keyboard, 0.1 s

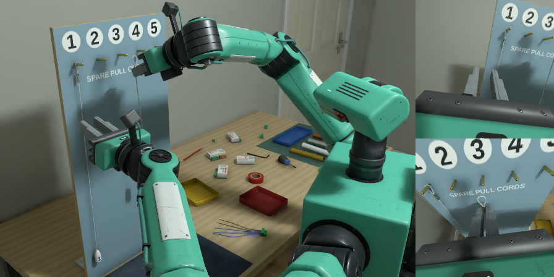R -158 255 973, -70 44 56, 62 -1 79, 6. L -236 328 814, -71 -18 68, 69 0 73, 22. Base. Camera 1608, 0 40 92, 100 0 0

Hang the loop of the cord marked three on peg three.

R> a4 w4
